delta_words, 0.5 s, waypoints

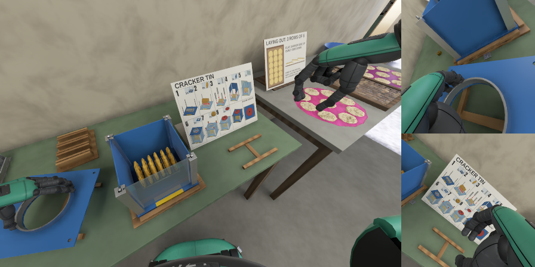R 249 184 271, -1 100 0, -58 -1 81, 31, tips 15 24 124, 23 70 125, 7 70 125, -10 40 66, -22 39 59. L -454 466 128, 3 100 2, -70 4 -71, 96, tips 18 25 117, 21 -115 119, 4 -116 120, -13 -111 118, -29 -106 101. Base. Head -7 42. Camera 545, 1 74 67, 100 -1 0

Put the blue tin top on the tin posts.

R right 1 up 1 near 1 close 1t500500500r500500500l500500499 L right 20 up 130 away 10t497465508i499532507m500519503r501505502l500498500 B500500500 E500499
